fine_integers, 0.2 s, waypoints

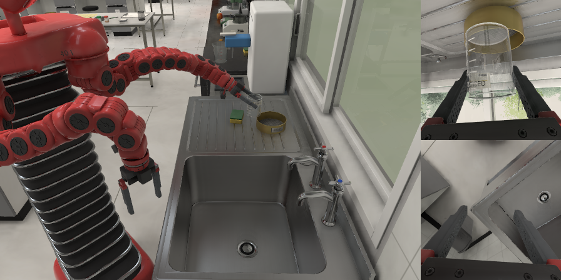R 591 56 1108, 0 0 -100, 0 100 0, 80. L 334 854 1026, 73 43 -54, -51 86 -1, 66. Camera 1174 -209 1732, -61 55 -57, 68 73 -3
59108,5577,110782,-8,-31406,24,8000,33446,85374,102616,-5740,20762,3054,6641

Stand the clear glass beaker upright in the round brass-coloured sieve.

59159,5570,110758,-11,-31394,22,8000,37344,88934,102619,-7958,20178,4438,6068
